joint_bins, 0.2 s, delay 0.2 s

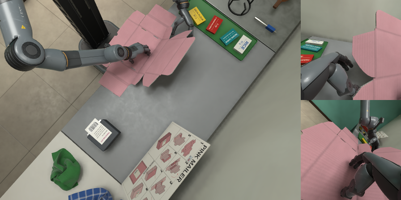R joints 69 52 -116 100 6 -3 48, 473 -48 20, 18 0 -98, 12 99 2, 74, tips 16 2 124, 28 92 125, 6 93 125, -17 94 121. L joints 20 56 -59 87 14 3 103, 579 177 49, 10 -76 -64, -99 -12 -1, 57, tips 17 -10 124, 27 -84 125, 6 -84 125, -16 -84 121. Torso joints 804. Base. Camera 767 -300 1011, -8 11 -99, 77 64 1

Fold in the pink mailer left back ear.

128 128 128 128 128 128 128 202 128 128 128 128 128 128 128 128 128 128 128 128 118 122 138 131 125 127 126 173 128 130 128 128 128 128 128 127 128 128 128 128 128 128 128 128
